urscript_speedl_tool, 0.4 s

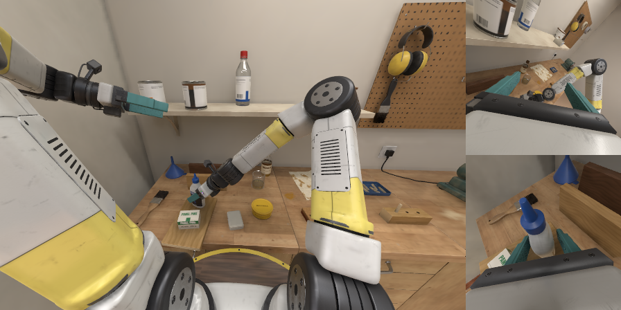R -168 486 553, -62 71 35, 49 0 87, 64. L -226 98 498, 85 34 41, 51 -33 -79, 110. Camera 562, 0 45 89, 100 0 0

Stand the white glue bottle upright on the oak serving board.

speedl(in_tool([0.000, 0.001, -0.146, 0.00, 0.00, 0.00]), a=5) # right
rq_move(106) # right
speedl(in_tool([0.000, 0.000, 0.000, 0.00, 0.00, 0.00]), a=5) # left
rq_move(0) # left
